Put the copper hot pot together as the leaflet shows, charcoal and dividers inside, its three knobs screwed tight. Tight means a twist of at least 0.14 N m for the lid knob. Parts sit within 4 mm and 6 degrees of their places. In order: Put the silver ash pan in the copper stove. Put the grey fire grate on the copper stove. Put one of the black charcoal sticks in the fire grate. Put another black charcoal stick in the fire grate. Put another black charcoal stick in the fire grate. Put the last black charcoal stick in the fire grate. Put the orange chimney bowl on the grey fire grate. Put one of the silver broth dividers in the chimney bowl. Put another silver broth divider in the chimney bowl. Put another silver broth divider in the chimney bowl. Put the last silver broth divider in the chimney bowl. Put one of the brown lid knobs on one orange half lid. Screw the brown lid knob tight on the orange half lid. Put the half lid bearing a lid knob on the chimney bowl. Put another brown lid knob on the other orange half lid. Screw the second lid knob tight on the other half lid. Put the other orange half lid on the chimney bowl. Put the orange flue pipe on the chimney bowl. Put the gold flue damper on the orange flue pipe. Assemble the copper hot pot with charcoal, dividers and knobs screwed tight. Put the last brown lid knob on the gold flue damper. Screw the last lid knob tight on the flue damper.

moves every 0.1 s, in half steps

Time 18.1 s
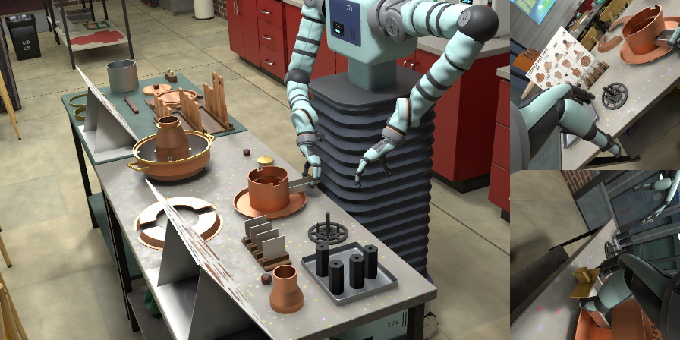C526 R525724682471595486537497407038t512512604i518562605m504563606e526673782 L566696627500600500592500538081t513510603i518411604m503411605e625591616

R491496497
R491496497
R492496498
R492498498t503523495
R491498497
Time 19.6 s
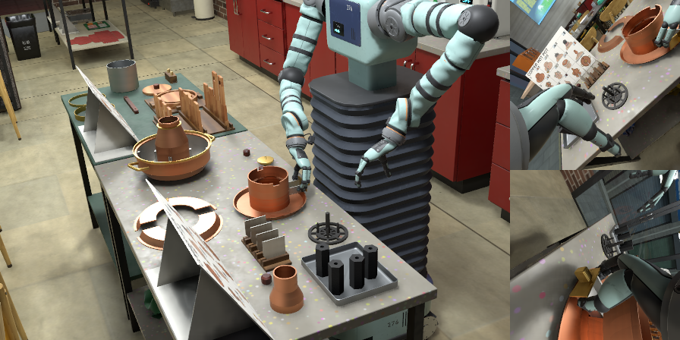C526 R517724679471595486537497407038t513512604i518562605m504563605e520669778 L566696627500600500592500538081t513510603i518411604m503411605e625591616

R491496497
R489496498
R490496499
R492498498
R492498498
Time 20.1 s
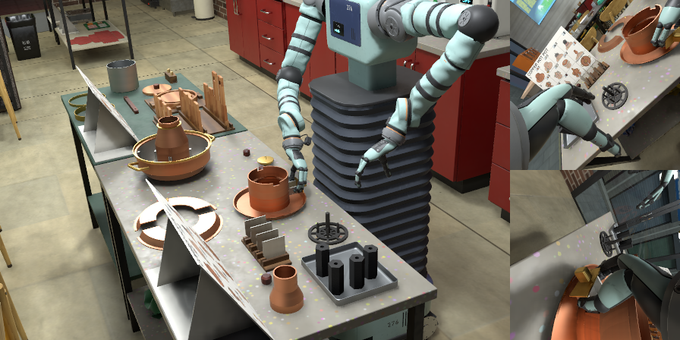C526 R514724678471595486537497407038t514512604i518562605m504563605e518668776 L566696627500600500592500538081t513510603i518411604m503411605e625591616

R492498498
R492498498
R493498500t501524495m500490496
R496498501
hold
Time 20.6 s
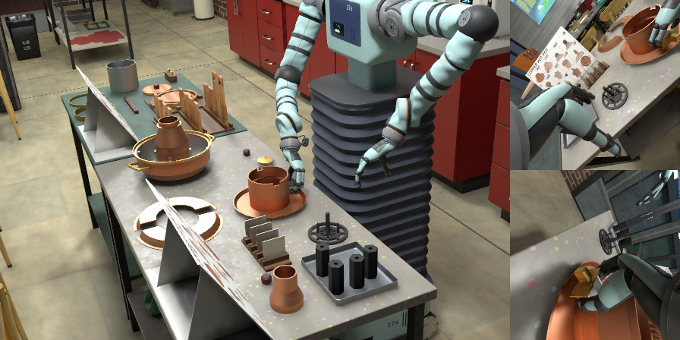C526 R512725677471595486537497407038t513512604i518562605m504562605e517667775 L566696627500600500592500538081t513510603i518411604m503411605e625591616

hold
R499498503t500518497i500490498m500493498
Rt500506500i500497500m500497500
R501498502t500499500i500501500m500501500
R501496502i500502500m500501500
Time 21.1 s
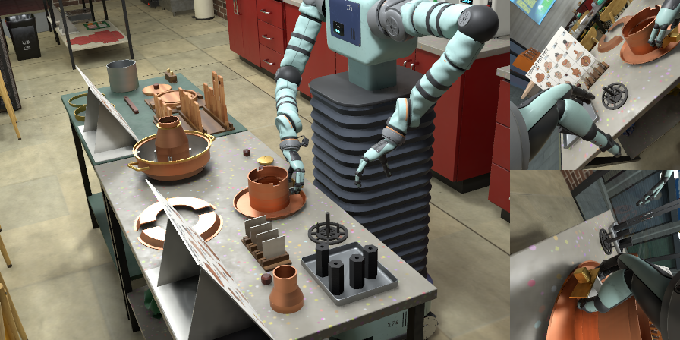C526 R512725677471595486537497407041t513510605i518563605m504563605e517667775 L566696627500600500592500538081t513510603i518411604m503411605e625591616

R501480502t501499500i500502500m500502500
R502464503t501498500i500502500m500502500
R509460506t500495500i500506500m500506500
R516464509t500495500i500508500m500508500
R526478514503500501500t500497500m500506500
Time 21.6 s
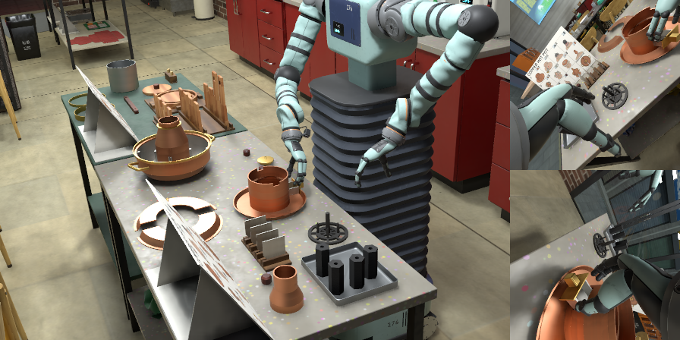C526 R514717678471595486537498407053t513506605i518571605m504571605e517668777 L566696627500600500592500538081t513510603i518411604m503411605e625591616

R536490517t500499500
R534494515503500501500
R528498513t500503500i500497500m500497500
R516506509t500509500i500492500m500491500
R505514504t500512500i500488500m500488500
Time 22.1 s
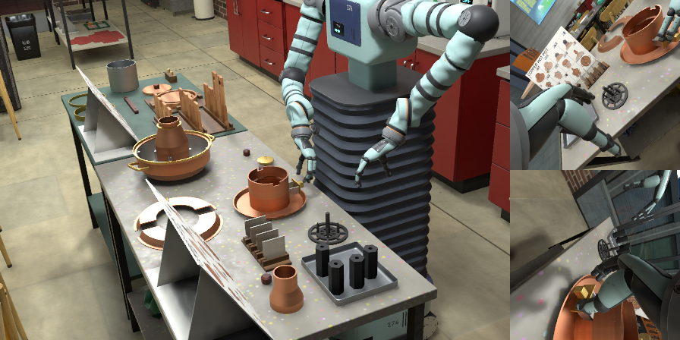C526 R521718681470595488537500407045t513510605i518567605m504567605e521670780 L566696627500600500592500538081t513510603i518411604m503411605e625591616

R498516501t499511500i500488500m500488500
R498514501t500510500i500494500m500495500
R498514501t500503500i500494500m500495500
R497514502501500502500t500504500
R497514499t500502499m500498499
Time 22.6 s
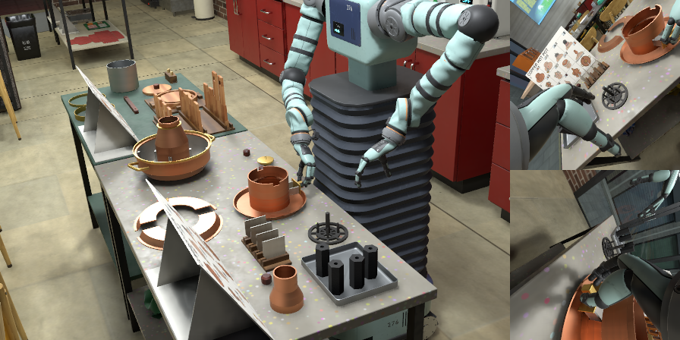C526 R520723681470595488537500407023t513520605i518556606m504556605e521670779 L566696627500600500592500538081t513510603i518411604m503411605e625591616

R497512499t500510498i499494498m500497499
R498506501t500502500i500498500m500499500
Rt500506499i500496499m500498500
Rt500497501i500503501m500501501
hold
hold
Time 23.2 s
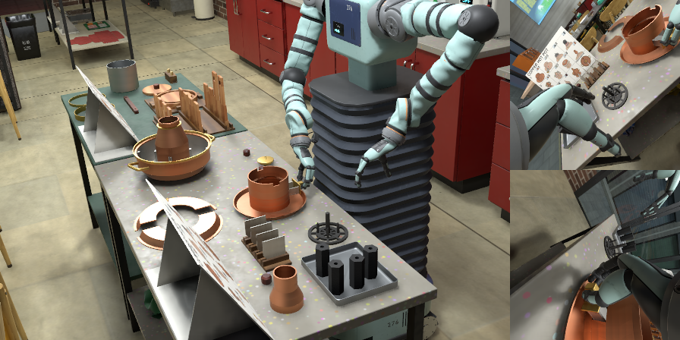C526 R520724680470595488537500407018t513524604i518554605m504555605e521670778 L566696627500600500592500538081t513510603i518411604m503411605e625591616

R497496499t500499500
R492496498
R492498498
R492498498
R491496497
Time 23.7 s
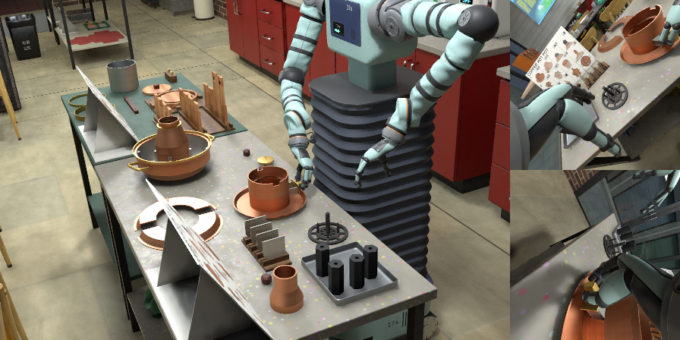C526 R518724680470595488537500407020t513523604i518555606m504556606e520669777 L566696627500600500592500538081t513510603i518411604m503411605e625591616

R491496497
R492498498
R492498498
R490498499
R490496499m499500499
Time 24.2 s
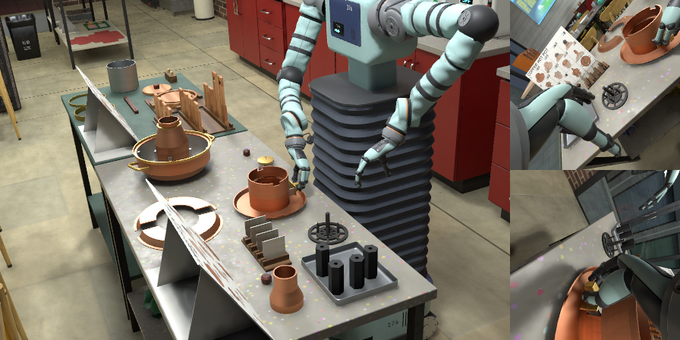C526 R515724678470595488537500407020t513523604i518555606m504556606e519668776 L566696627500600500592500538081t513510603i518411604m503411605e625591616

R492496498
R492498498
R492498498
R492496498
Rm501500501
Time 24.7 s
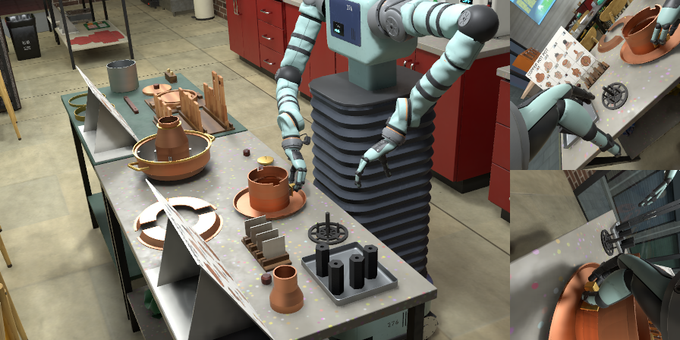C526 R513724677470595488537500407020t513523604i518555606m503556605e517667775 L566696627500600500592500538081t513510603i518411604m503411605e625591616

hold
hold
R501470502t500496500i500504500m500503500 L473504496500494500500t500495501i500505501m500506500
R499440503 L442512488498486501500t500489501i500511501m500511500
R499430506 L422518485499480503500t500489501i500512501m500512500
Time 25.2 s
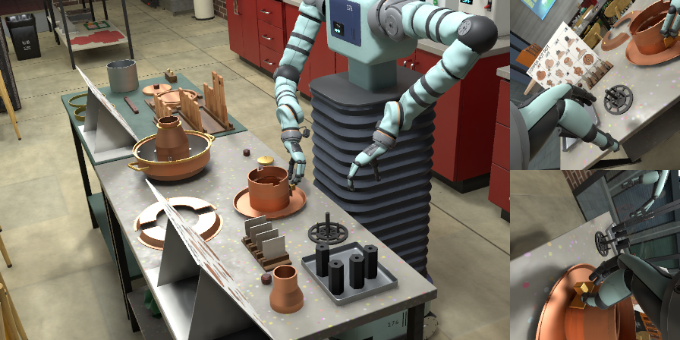C526 R513716678470595488537500407026t513520604i518559606m504558605e516667776 L557698625500600500589500545071t513503605i518419606m503418605e624598615

R497428509 L410520481501478502500t500488500i500511500m500512500e466582489
R492434524501500497500 L406520481500478500500t500489500i500511500m500512500e449578488
R490444538501500494500 L412518484500480500500t500489500i500511500m500512500e451574495
R483460554503500493500 L433512490498484501500t500488500i500511500m500512500e461558500
R480476567504500492500 L457506493498490501500t500504500i500495500m500496500
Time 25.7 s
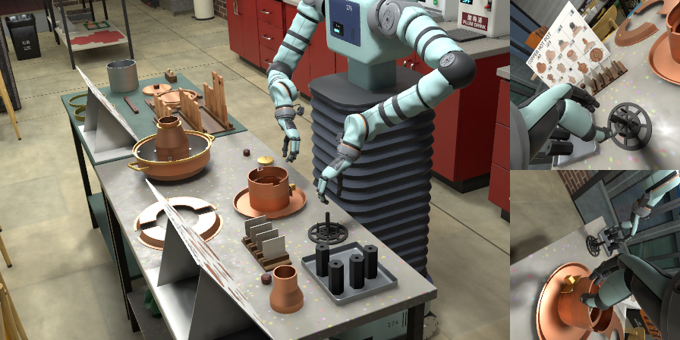C526 R510702685473596489537500407027t513520604i518559606m504559605e510665784 L536704620500600501580500559041t513488605i518434606m503435605e613618613

R477486578503500491500 L479502497498494501500t500513500i500486500m500486500
R476490586505500489500e484494573 Lt500519500i500480500m500480500
R472492588505500489500 Lt500518498i500483498m500481499
R472494588505500489500
R472494588505500489500 Lm500494500
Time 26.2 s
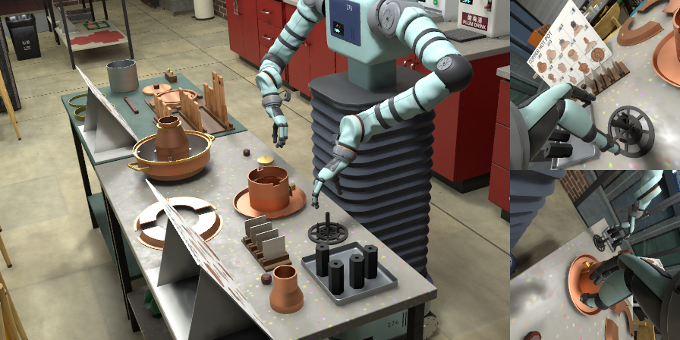C526 R503699711483598493537500407027t513520604i518559606m504559605e506663804 L533705620499600500579500561081t513509604i518414605m503411605e611620613

R471492589505500489500
R471492589504500488500
R474494590506500487500e497468574
R474494590507500488500
R474492590505500489500 L501496502
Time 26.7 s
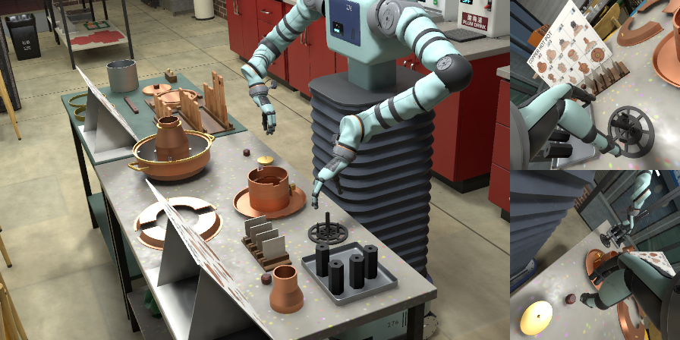C526 R496698733492600496537500407027t513520604i518559606m504559605e504654826 L533705620499600500579500561081t513511603i518415605m503410606e611620613

R471492587505500489500
R474494583505500489500
R480496567503500493500
R485496546501500494500
R492496524502500496500
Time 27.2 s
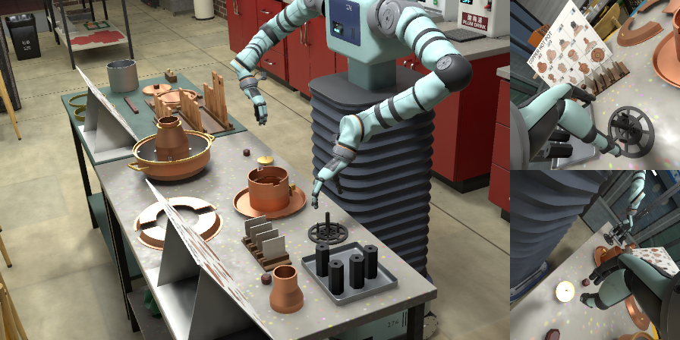C526 R490696752500600499537499407027t513520604i518559606m504559605e505643840 L533705620499600500579500561081t513511603i518415605m503410606e611620613

hold
hold
hold
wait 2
R503498501 L503496501
hold
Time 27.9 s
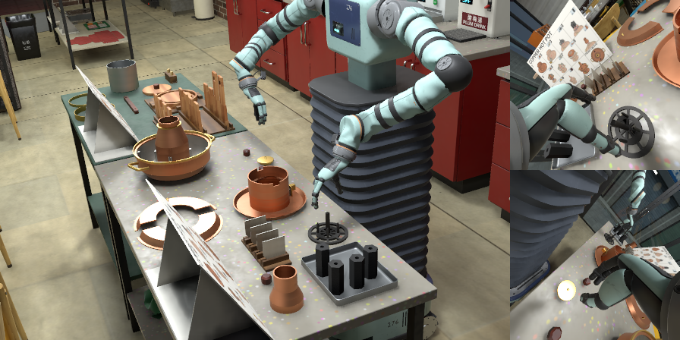C526 R490696753500600500537500407027t513520604i518559606m504559605e505643840 L533704620499600500579500561081t513511603i518415605m503410606e611620613

L503498501
hold
hold
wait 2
R502498503
Lt500498501i500499500
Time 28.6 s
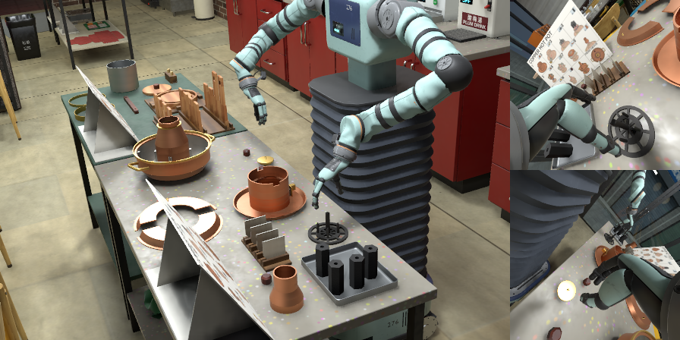C526 R490696753500600500537500407027t513520604i518559606m504559605e505643840 L534705619499600500579500561081t513511603i518415605m503410606e611620613

Lt500489502i500504500m500506500
L501498502t500483502i500510500m500512500
Lt500486501i500510500
Lt500491499i500509499m500511499
Lt500493499i500510499m500511499
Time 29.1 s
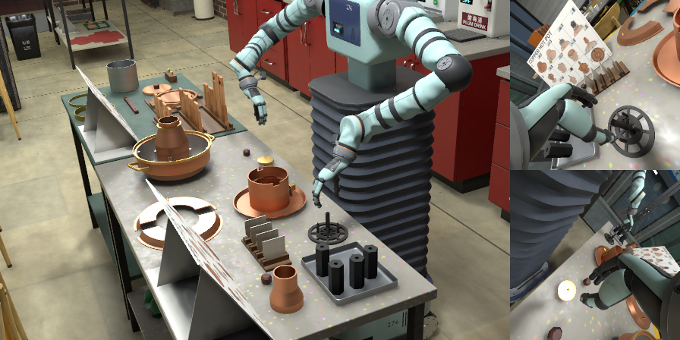C526 R490696753500600500537500407027t513520604i518559606m504559605e505643840 L533705619499600500579500561057t513494605i518426606m503423605e611620613

Lt500490500i500511500m500512500
Lt500487500i500512500m500512500
Li500507500m500512500
Lt500497500i500505500m500505500
Lt500497500i500503500m500505500
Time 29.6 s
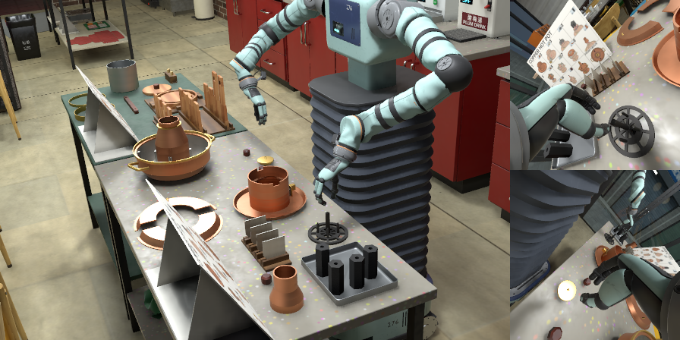C526 R490696753500600500537500407027t513520604i518559606m504559605e505643840 L533705619499600500579500561028t513481605i517440605m503440605e611620613

Lt500498499m500501500
Lt500492498i500505499m500502499
Lt500499500i500501500m500500501
Lt500497500i500502500m500501500
Lt500503501i500499501
Li500499500m500501500
L501510502
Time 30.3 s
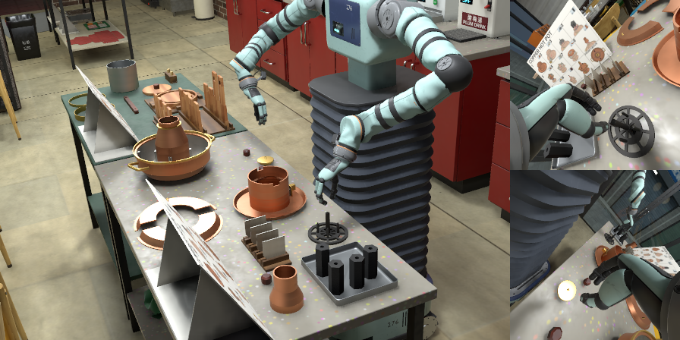C526 R490696753500600500537500407027t513520604i518559606m504559605e505643840 L533705619499600500579500561022t513477604i517443605m503442605e611620613

L501528502499502498500
L503540501
L501544502500500500500t500499500m500501500
L501540502t500495500i500504500m500505500
L502532499m500505500
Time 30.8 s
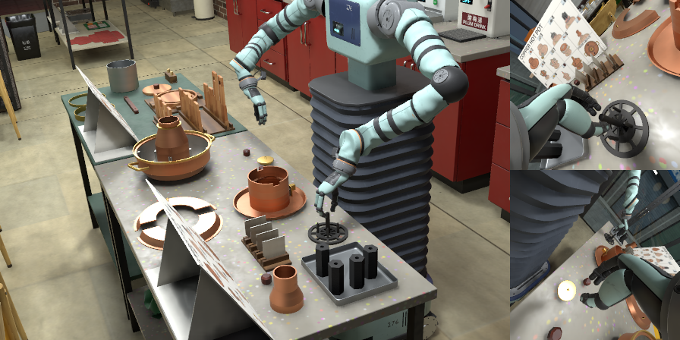C526 R490696753500600500537500407027t513520604i518559606m504559605e505643840 L533716620500600500579500561022t513478605i517443605m504444605e610629615

L502518499t500495500i500504500m500505500
Lt500495500i500504500m500505500
L501498502t500496500i500504500m500505500
Lt500496500i500504500m500505500
Lt500495500i500505500m500506500
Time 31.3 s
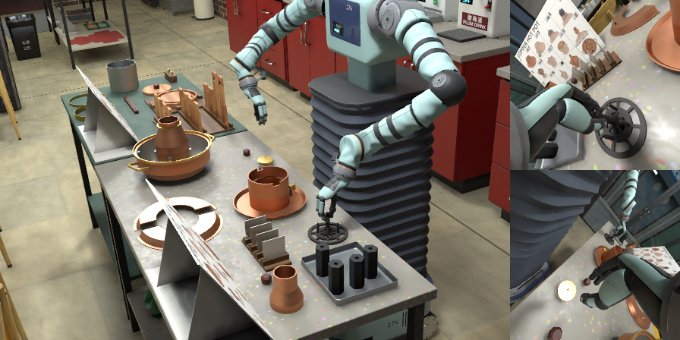C526 R490696753500600500537500407027t513520604i518559606m504559605e505643841 L533719619500600500579500561008t513471605i517449605m504452606e610631616

Lt500500499i501500500m500506500
Lt500498499i500501499m500501499
Lt501493498i500504499m500500499
Lt501490497i499506498
L501482502m500501499
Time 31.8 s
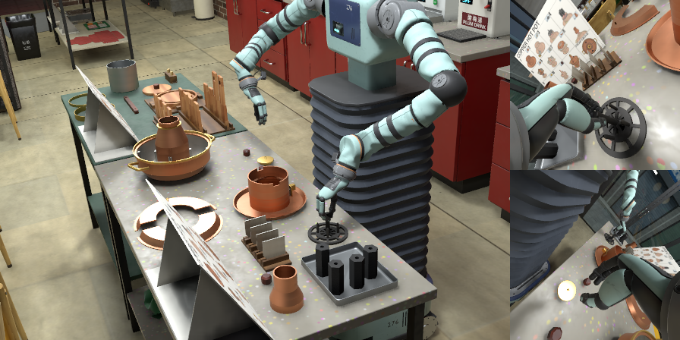C526 R490696753500600500537500407027t513520604i518559606m504559605e505643840 L533719619500600500579500561005t513470604i518450605m503454605e610631616

L501458504t501492498m500502499
L492444513500502500500i500506498
L481442525500504500500t501492498i500507498
L470440542500506500500t501491497e477484491
L461438553500508500500t501490496i499508497m500502499e468490492
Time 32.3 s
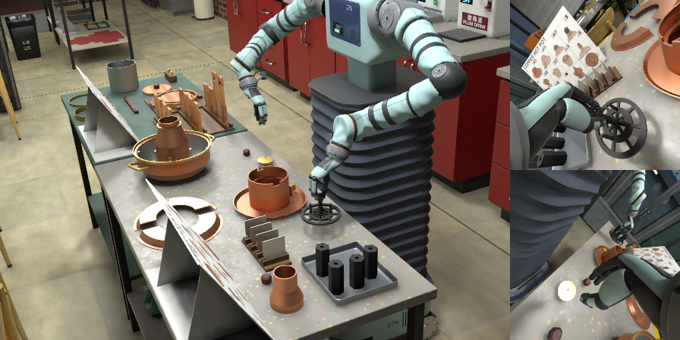C526 R490696753500600500537500407027t513520604i518559606m504559605e505643841 L528704626500600500581500558004t513469604i518450606m503455605e608625614

L455438559502508499500i499509497e462498494
L454438560502508499500t501490497m500503499
L453440563500510500500
L452444566500510500500
L449456568500510500500
